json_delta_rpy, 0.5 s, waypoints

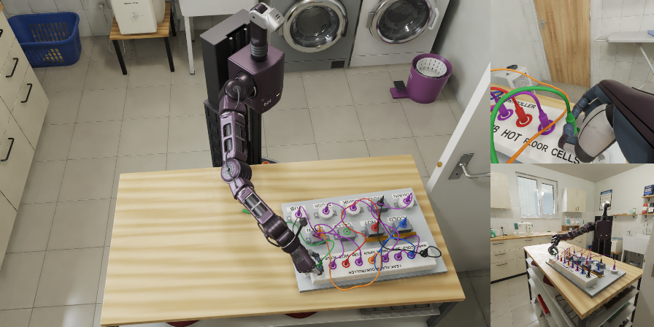R 698 -391 78, 44 57 -70, 80 -60 2, 2, tips 16 28 90, 16 48 91, 5 38 53, -8 36 47, -19 36 43. Base. Camera 984 -978 1427, -44 42 -79, 71 70 -3

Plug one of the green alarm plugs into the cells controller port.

{"arm": {"position": {"x": -0.8, "y": -0.3, "z": -8.3}, "rotation": {"roll": -0.6, "pitch": 0.6, "yaw": 0.0}, "grip": 0.00, "thumb": {"thumb_x": 0.8, "thumb_y": 15.7, "thumb_z": -8.9}, "index": {"index_x": 3.0, "index_y": -14.2, "index_z": -9.2}, "middle": {"middle_x": 0.0, "middle_y": -0.2, "middle_z": 0.0}, "ring": {"ring_x": -0.1, "ring_y": 0.1, "ring_z": -0.1}, "little": {"little_x": 0.3, "little_y": 0.1, "little_z": 0.0}}, "base": {"forward": 0.1, "left": 0.1, "turn_left": 0.0}}
